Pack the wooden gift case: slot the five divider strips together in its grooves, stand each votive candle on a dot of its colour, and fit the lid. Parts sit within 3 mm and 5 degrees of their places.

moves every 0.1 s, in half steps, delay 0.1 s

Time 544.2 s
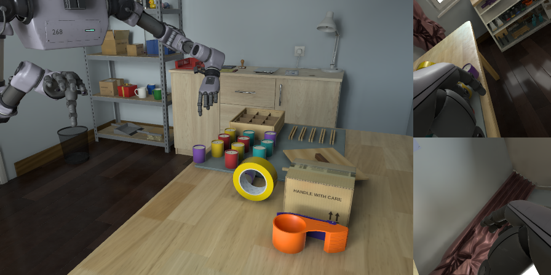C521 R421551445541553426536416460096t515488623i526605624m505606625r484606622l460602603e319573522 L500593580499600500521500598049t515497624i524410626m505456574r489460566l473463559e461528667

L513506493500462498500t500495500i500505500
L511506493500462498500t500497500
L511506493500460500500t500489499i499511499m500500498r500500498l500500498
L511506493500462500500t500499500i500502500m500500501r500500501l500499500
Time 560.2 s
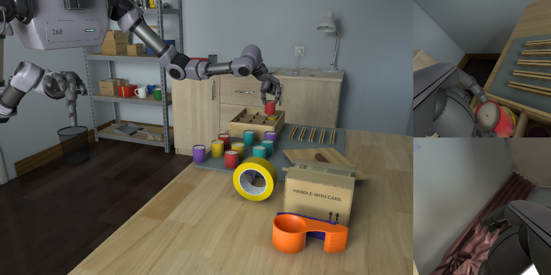C521 R421551445542553426536416460096t515488623i526605624m505606625r484606622l460602603e319573522 L570589601499600500414499449025t514481624i523427625m505455563r488457555l472460551e472553616

L544508572
L529508547
L512506523
L502502504
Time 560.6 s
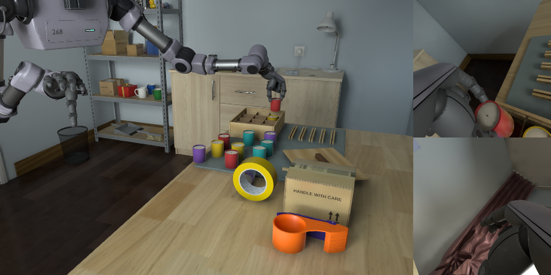C521 R421551445542553426536416460096t515488623i526605624m505606625r484606622l460602603e319573522 L579591617499600500414499449025t514481624i523427625m505455563r488457555l472460551e477547621

hold
hold
L500514498
L500530498498500500500
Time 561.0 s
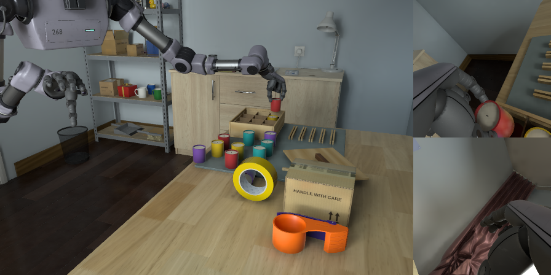C521 R421551445541553426536416460096t515488623i526605624m505606625r484606622l460602603e319573522 L579591617500600500414500449025t514481624i523427625m505455563r488457555l472460551e477547621

L500546498
L500550500
L500550500
L500542500
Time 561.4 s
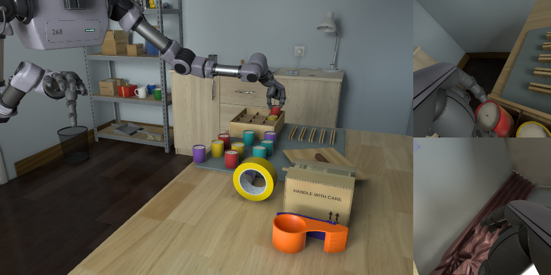C521 R421551445541553426536416460096t515488623i526605624m505606625r484606622l460602603e320573522 L579599617499600499414499449025t514481624i523427625m505455563r488457555l472460551e477548619

L500532500
L500520500t504481496i498519495
L500512500
L502506500
